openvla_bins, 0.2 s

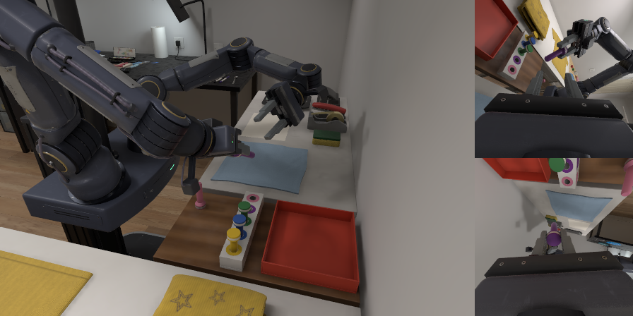R 1 -15 675, 54 14 83, -84 10 53, 26. L 67 -78 768, -60 64 -48, -51 -77 -39, 44. Base. Camera 529, -1 -86 -51

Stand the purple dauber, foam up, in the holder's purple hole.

135 130 133 107 119 143 0 134 127 136 146 135 116 102 128 128 128
